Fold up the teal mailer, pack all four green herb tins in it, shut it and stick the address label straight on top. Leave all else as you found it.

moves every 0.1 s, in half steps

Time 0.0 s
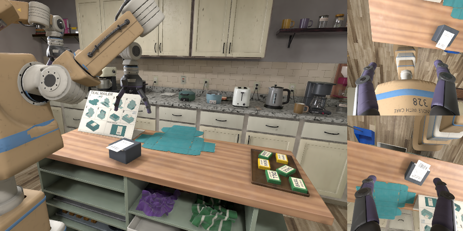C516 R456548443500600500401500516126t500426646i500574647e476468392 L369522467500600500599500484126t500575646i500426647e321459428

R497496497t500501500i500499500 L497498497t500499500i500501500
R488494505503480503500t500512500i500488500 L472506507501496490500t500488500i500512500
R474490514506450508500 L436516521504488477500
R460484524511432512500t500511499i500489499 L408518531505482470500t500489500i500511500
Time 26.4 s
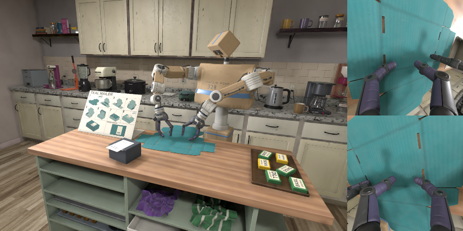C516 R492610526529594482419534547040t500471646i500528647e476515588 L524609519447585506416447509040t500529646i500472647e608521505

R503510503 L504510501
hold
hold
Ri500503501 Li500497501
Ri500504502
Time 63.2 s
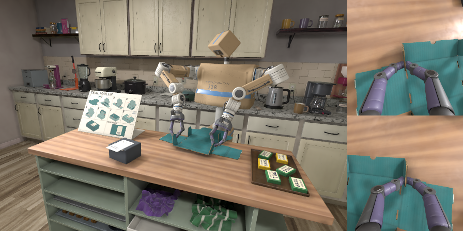C516 R507604508496585447410520539000t500493644i500506645e482512581 L558603480457585470421480558000t500506645i500493646e632510491

R518516522497496497500 L514522526502504504500
R525520517500498497500 L514528523503502503500
R528524514500498497500 L513532519501502501500
R530528511500498500500 L511536518500502500500
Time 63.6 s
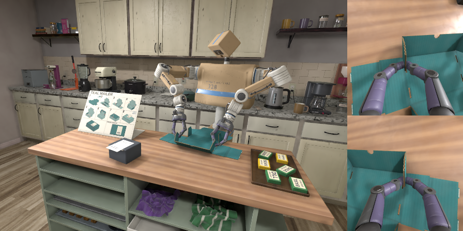C516 R511606512498583444410522537000t500493644i500505645e481514582 L561606484453583470422478559000t500506645i500494645e635513490

R524526506499498501500 L507530514
R523524507 L508528515499500501500
R518530510500498500500t500527482i500462471 L508532515e504536498
R512530508500500500500 L506532511500502500500e511540496
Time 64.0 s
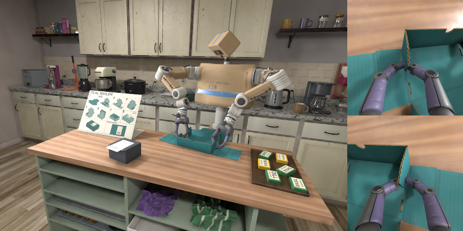C516 R515611513496582443409522536000t500491645i500505645e482518580 L562611487452582468423478560000t500506645i500494645e635518490

R509522505500500500500 L504522504e508530499
Rt500529482i500463473 L503510500
hold
hold
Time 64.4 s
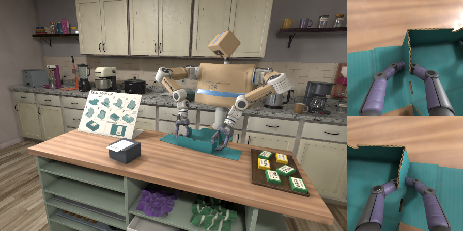C516 R515613514495581442410521537000t500491645i500504644e483520580 L562613488452581468423478560000t500507645i500494645e636521490

Rt500523487i500471481 Lt500478487i500531481
Rt500508496i500489495 Lt500492496i500512495
Rt500499500i500501500 Lt500501500i500499500
Rt500497500i500503500 Lt500503500i500497500
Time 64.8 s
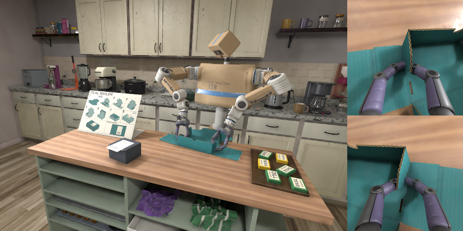C516 R516614514496581442410521537000t500489646i500505644e483520580 L562613487452582468423478560000t500510646i500494645e637521490

R501500501501498499500t500496500i500505501 L501502501t500504499i500495500
R501500501t500487500i500518502 Lt500514499i500483501
Rt500485500i500522503 Lt500516499i500479502
Rt500491500i500525503 Lt500510500i500476503
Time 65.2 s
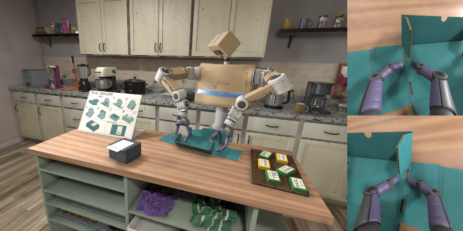C516 R516613513497582442409522536021t500475646i500513643e482520580 L562613487452582469423478560022t500524645i500486643e637521490

R500502503t500499500i500523503 Lt500502501i500478504
Ri500522503 Li500479504
Ri500521504 Li500480505
Ri500520505 Li500480504
Ri500520505 Li500479505
Ri500521506 Li500479505
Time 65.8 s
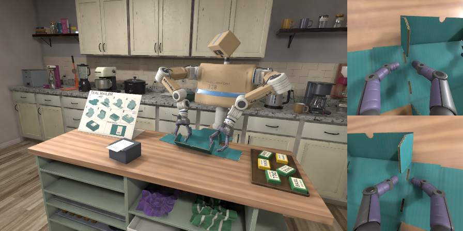C516 R516613513497581442409522536028t500477646i500521643e483520580 L562613488451582469423478560027t500523646i500480644e636521490

Ri500521506 Li500478505
Ri500521506 Li500478505
Ri500522506 Li500478505
Ri500523506 Li500477506
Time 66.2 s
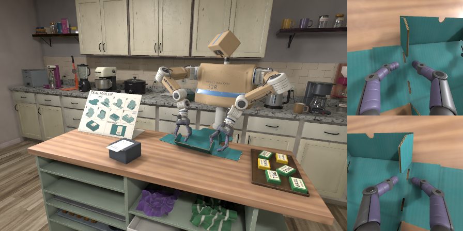C516 R516612514497581442409522536028t500477646i500521645e483520580 L562613488451582469423478560028t500523646i500479645e636521490

R496504502 L505502497
R496478502i500524505 L505476497i500476506
R496446502i500523504 L505446497
R501424501i500508500 L501424501i500494501
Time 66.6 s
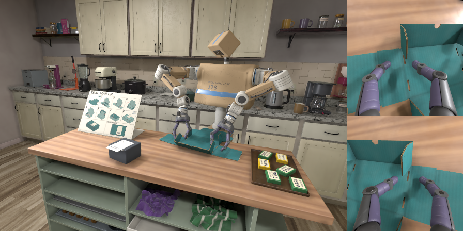C516 R515605513497582443409522536049t500477646i500542650e482515581 L562605487452582469423478560050t500523646i500457651e637517489

R506420508503500500500i500487497 L505418510501500499500i500514497
R517434526510500498500i500482497 L512434529507498493500i500519496
R525452544518502495500i500485497 L520454547513498488500
R533474556524504494500i500492498 L525474559517498483500i500508498
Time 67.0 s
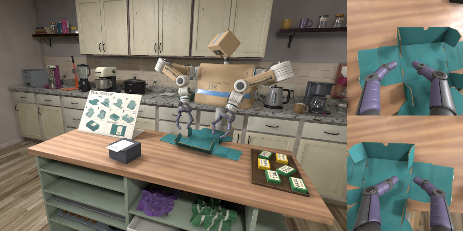C516 R519593520499587450410521539033t500477646i500526647e482504582 L565593494457586474421478558033t500523646i500474647e638505490

R537490564527504494500i500496499 L528490568519496479500
R540496567529504494500 L531496570520496478500
R535498563529504494500 L530498569521496479500e471480515
R522498538518502495500 L518498543512498487500e481488510
